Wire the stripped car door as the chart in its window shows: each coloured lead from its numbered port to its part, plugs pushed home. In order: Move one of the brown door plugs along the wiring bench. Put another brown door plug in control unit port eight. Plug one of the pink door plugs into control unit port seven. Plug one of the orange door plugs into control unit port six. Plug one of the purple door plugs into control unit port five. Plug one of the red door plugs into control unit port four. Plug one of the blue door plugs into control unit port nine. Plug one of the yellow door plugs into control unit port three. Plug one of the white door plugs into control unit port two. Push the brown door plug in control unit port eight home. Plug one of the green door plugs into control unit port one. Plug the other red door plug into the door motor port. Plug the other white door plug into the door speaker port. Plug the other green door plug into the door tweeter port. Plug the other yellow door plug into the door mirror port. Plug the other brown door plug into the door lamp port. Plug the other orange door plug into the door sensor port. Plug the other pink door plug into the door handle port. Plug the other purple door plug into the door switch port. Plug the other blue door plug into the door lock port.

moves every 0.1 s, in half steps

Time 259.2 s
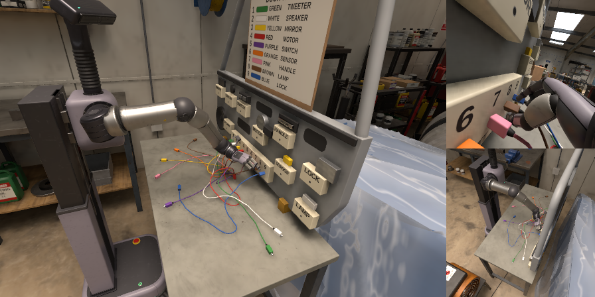C529 R541644468572569494534456417017t512519604i513560606m506537561r491534555e465573452

R494494510t502507499i501493498m499500502
R486484510t502516497i502485496m500500498r500500498
R469468506t503522493i503478493
R450454497t502517495i502485495m500500497
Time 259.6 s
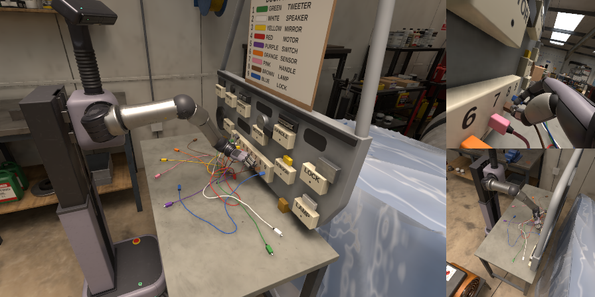C529 R538642469572569494535456417000t514535601i515543601m505537560r491534553e465570452

R430450485501502502500t499489503i498512504m500500502r500500502
R419454482503502505500i498514504m500500502
R416466489508504514500t499488503
R419478499512508522500m500500501
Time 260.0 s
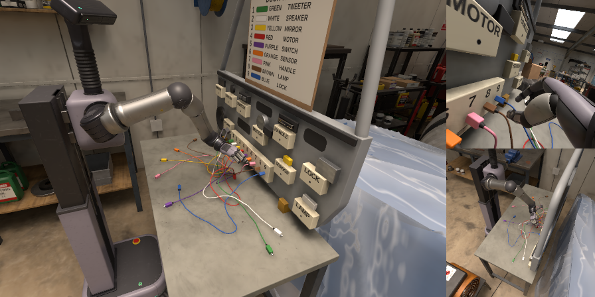C529 R525635467569572495536460416012t513523605i513557605m505537561r491534555e463559447

R424490510514510529500m500500501
R428498517517510535500
R429504523519508540500
R430506525521506542500
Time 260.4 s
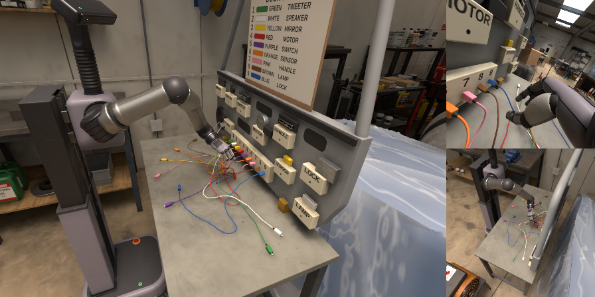C529 R513635470553585500537476410013t513522605i513557605m505537562r491534555e461553442

R432504524519506540500
R436506523518504539500
R444514521516502535500
R453522517514500529500
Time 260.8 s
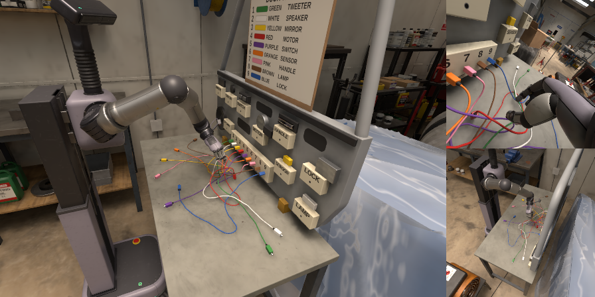C529 R502637474534594508539494408013t513522605i513557605m505537562r491534555e461551437

R468532513509500520500
R481538507
R491534504
R494526502501500502500
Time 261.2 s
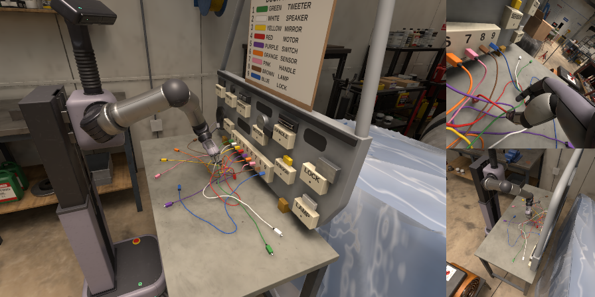C529 R499643475527596511539499408013t513522605i513557605m505537562r491534555e462554437

hold
hold
R498500501
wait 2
R498504501
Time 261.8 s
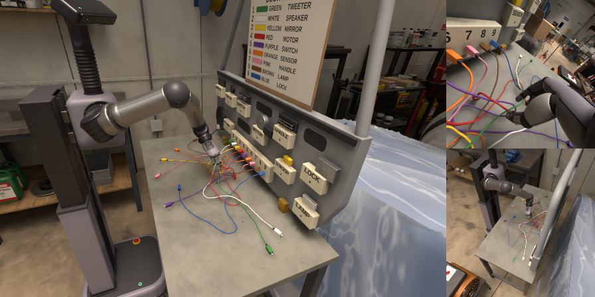C529 R498644475527596511539500408013t513522605i513557605m505537562r491534555e463555437

R498508501
R498516499
R499522498
R499528498
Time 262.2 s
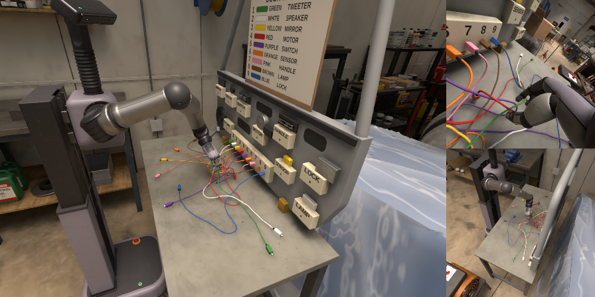C529 R499647474527596511539500408013t513522605i513557605m505537562r491534555e463556438

R500530500
R498524501
R498516501
R498508501
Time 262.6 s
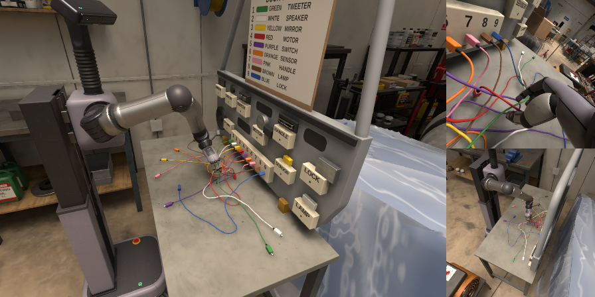C529 R499652474527596511539500408013t513522605i513557605m505537562r491534555e464559439

R498504501
hold
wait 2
Rt500506500i500495500
hold
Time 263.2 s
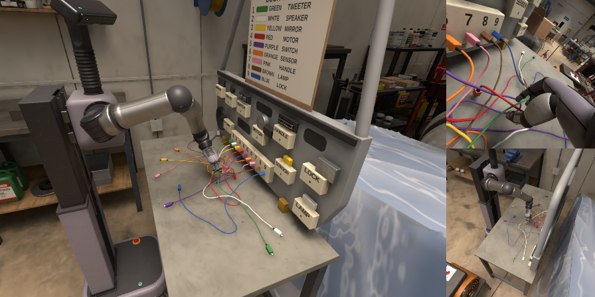C529 R499652474527596511539500408011t513523605i513556605m505537562r491534555e464559439

Rt500506500i500495500
Rt500505500i500495500
Rt500505500i501495500
Rt500505500i501495500
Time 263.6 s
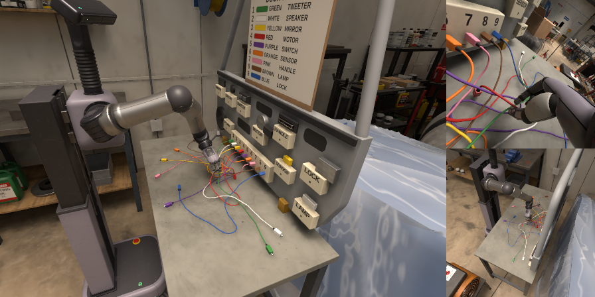C529 R499652474527596511539500408001t513530605i513550606m505537562r491534555e464559439

Rt500505500i501494500
Rt499505500i500495500
Rt500506500i501494499
Rt500508499i501493498
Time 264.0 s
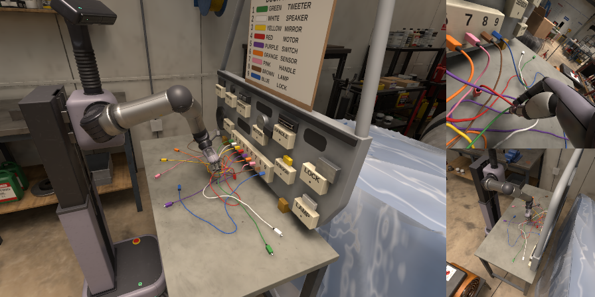C529 R499652474527596511539500408000t513533606i514546606m505537562r491534555e464559439

Rt500508498i501494498
Rt501511496i502488496m500500499r500500499
Rt501517494i503482493m500500497r500500497
Rt501518494i503481493
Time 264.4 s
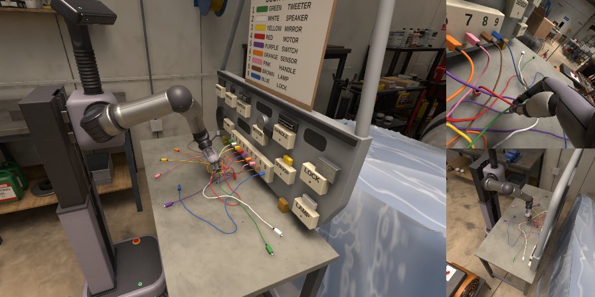C529 R499652474527596511539500408000t513534606i514546606m505537561r491534554e464559439

Rm500500497
Rm500500497r500500498
Rr500500498
R498496501m500500497r500500498
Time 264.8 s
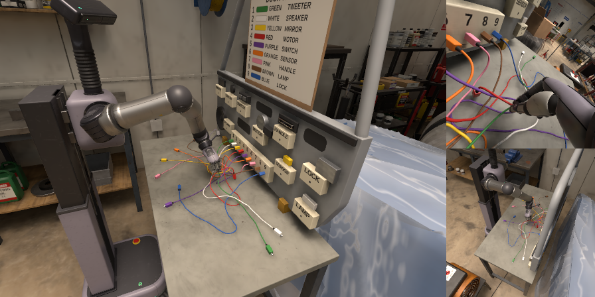C529 R499652474527596511539500408000t513534606i514545606m505537557r492534551e464559439

R501490502r500500498
R502480501501502498500m500500498r500501498
R505468505m500500498r500501498
R507456504r500501498
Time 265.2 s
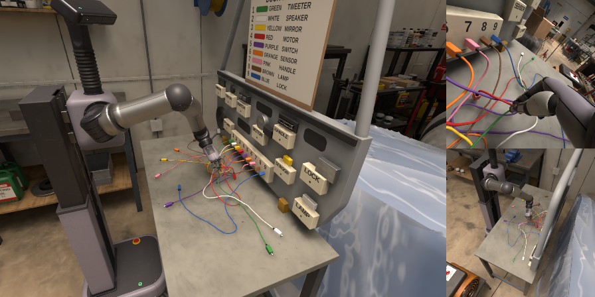C529 R499649474528595512538500408000t513534606i514545606m505537554r491535549e464558439

R510444506500500500500m500501498
R510436508r500501499
R512428507r500501499
R512424505
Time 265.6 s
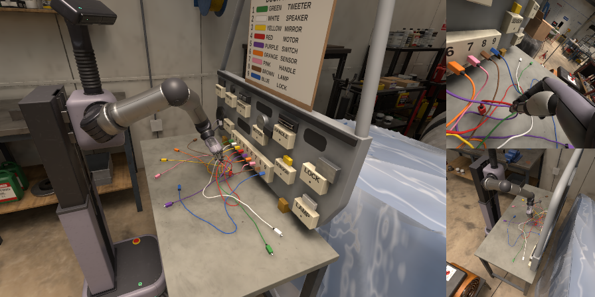C529 R502638475528595512538500408000t513534606i514545606m505538553r491536547e462553436

R510422506
R507424504
R507426504
R507432502
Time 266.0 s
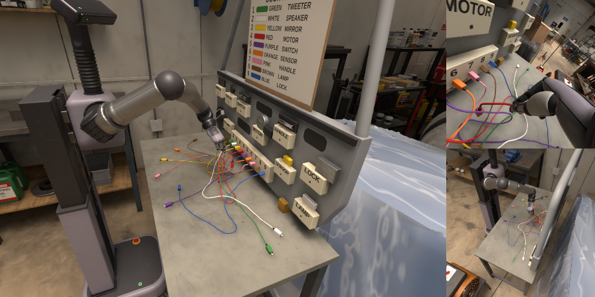C529 R503626476528595512538500408000t513534606i514545606m505538553r491536547e459547433

R505446503
R503462503
hold
R501490502
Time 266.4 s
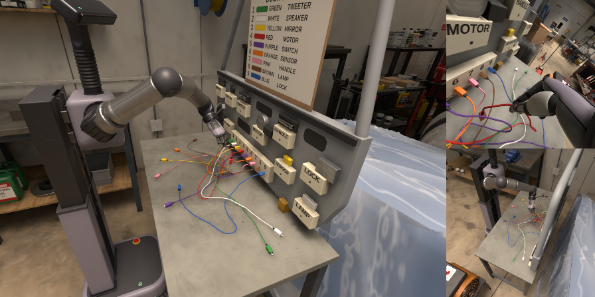C529 R504620476528595512538500408000t513534606i514545606m505538553r491536547e457544432

hold
hold
hold
hold
hold
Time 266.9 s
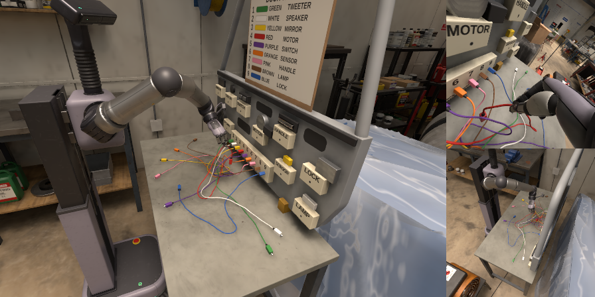C529 R504620476528595512538500408000t513534606i514545606m505538553r491536547e457544432

R500498494e504506491
R503498487
R509498473
R515498461
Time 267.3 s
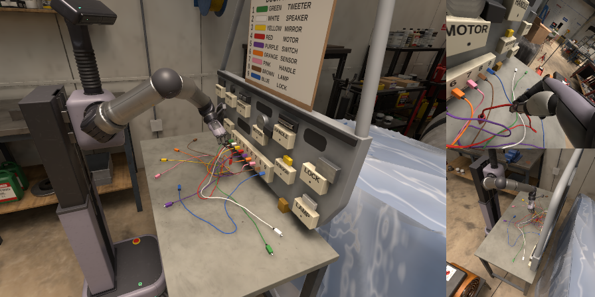C529 R505620474528595512538500408000t513534606i514545606m505538553r491536547e458545430

R517498454
R516498452
R506490459
R495482464
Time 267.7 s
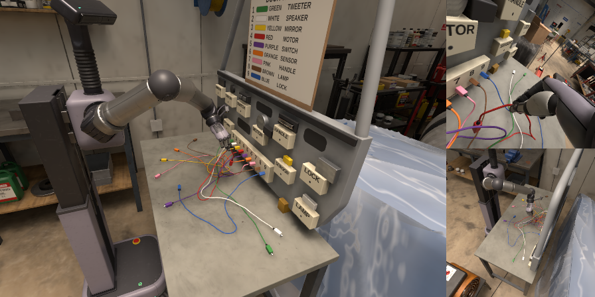C529 R508619466528595512538500408000t513534606i514545606m505538553r491536547e457545423

R480470472498500501500
R469462475i503482493
R468464482
R474470486
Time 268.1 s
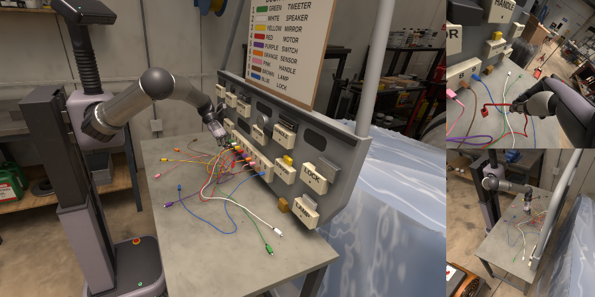C529 R504614462527595511538500408000t513534606i515545606m505538553r491536547e454542417

hold
hold
hold
hold
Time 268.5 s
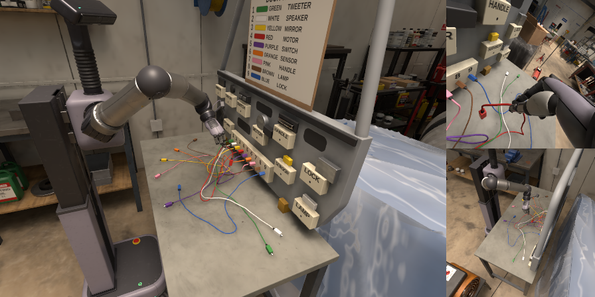C529 R503612461527596511538500408000t514534606i515545606m505538553r491536547e452541416

hold
hold
hold
hold
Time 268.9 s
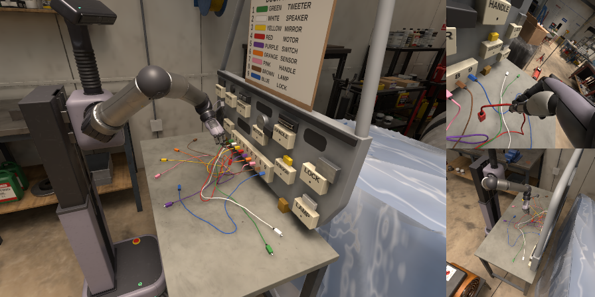C529 R503612461527596511538500408000t514534606i515545606m505538553r491536547e452541416

hold
hold
hold
hold
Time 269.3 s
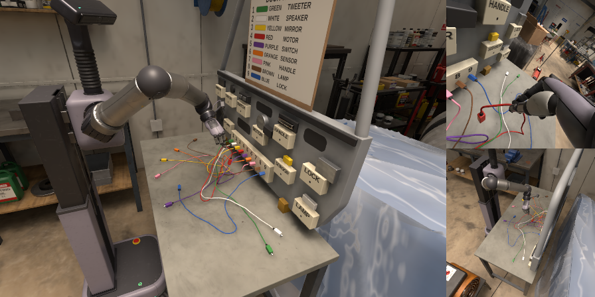C529 R503612461527596511538500408000t514534606i515545606m505538553r491536547e452541416

R485502506500498500500
R472506512500494500500
R452512521500490500500
R435518529500486500500
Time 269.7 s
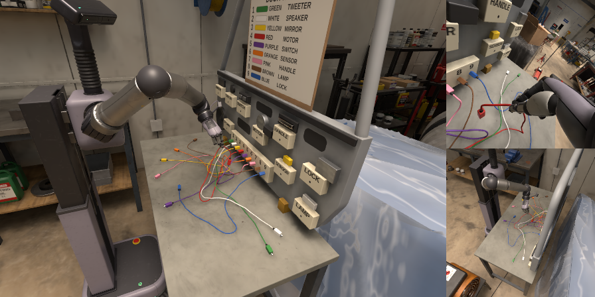C529 R499614462527596512541500409000t514534606i515545606m505538553r491536547e452540416

R422522535500484500500
R417524537500484500500
R417526537500484500500
R417526537500484500500
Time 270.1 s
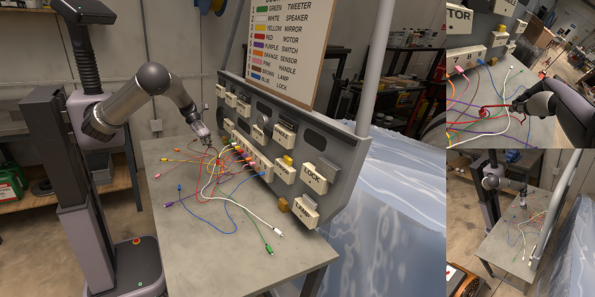C529 R486618468526595514549500413000t514534606i515545606m505538553r491536547e452539419

R419530538501482502500
R424536541501482502500
R439544543501484502500
R454550543500486500500
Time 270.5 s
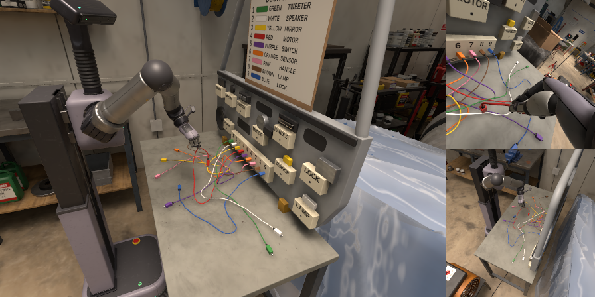C529 R474623474524596517557500418000t514534606i515545606m505538553r491536547e453538427

R468556542500488500500
R477556539500488500500
R484552533
R486546526502492501500
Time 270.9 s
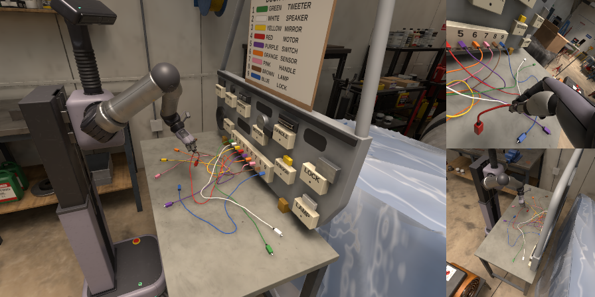C529 R470633481523596518563500422000t514534606i515545606m505538553r491536547e456542438

R490540517
R492534508
R494532502
R493528498
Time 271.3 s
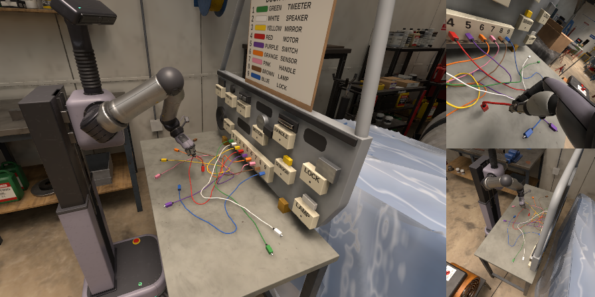C529 R468639483522595520564501423000t514534606i515545606m505538553r491536547e458546442

R486528495
R482526494
R475526492
R473526491
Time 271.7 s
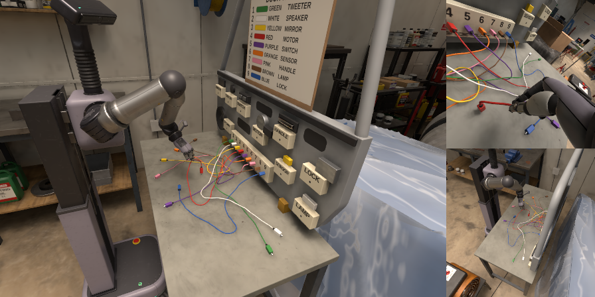C529 R466644482522595520564501423000t514534606i515545606m505538553r491536547e459549445

R471528491
R471528491
R471528491
R473528491
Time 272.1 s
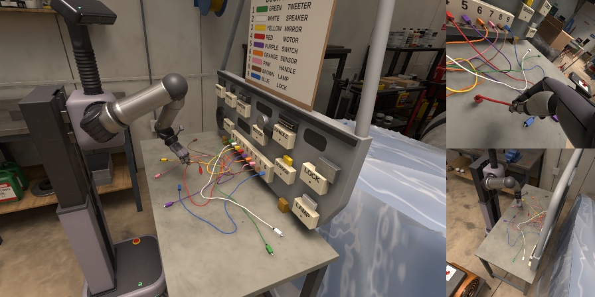C529 R461649480522595520564501423000t514534606i515545606m505538553r491536547e460552448

R475528492
R475526492e507528517
R477526490
R478528487
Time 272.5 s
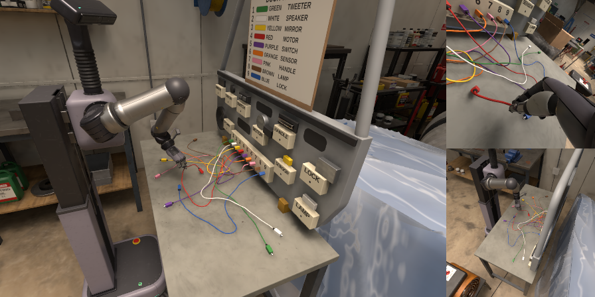C529 R457654479522595520564501423000t514534606i515545606m505538553r491536547e461556451

R482530486
R482532486
R482532486
R482530486
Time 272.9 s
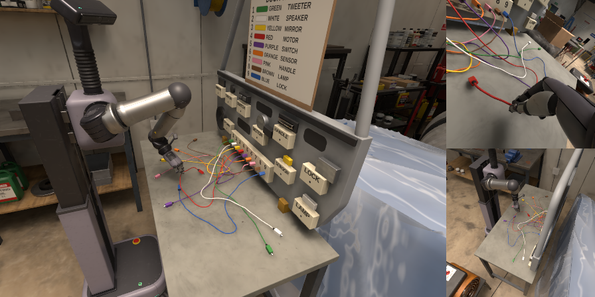C529 R454659476522595520564501423000t514534606i515545606m505538553r491536547e462561454

R484524488
R488518493
R491510496
hold
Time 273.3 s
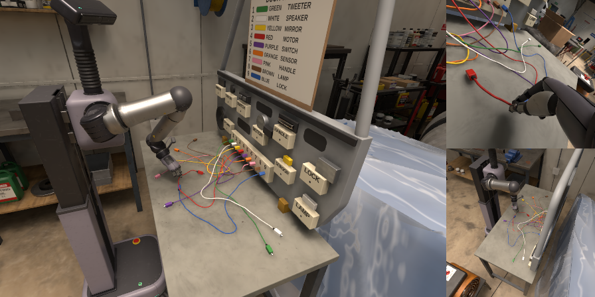C529 R452663475522595520564501423000t514534606i515545606m505538553r491536547e462564456

hold
hold
R500500500
Rt500510496i501489496m500499502r500499502
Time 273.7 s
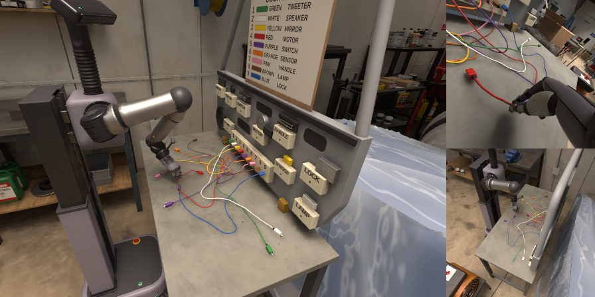C529 R452663475522595520564501423000t514534606i515545606m505538553r491536547e462565456

Rt499496499i498503499m500498506r500499504
Rt499486498i498513499m500499506r500497506
Rt499484499i497515499m500500505r500498506
Rt500486499i498513499m500500504r500499505
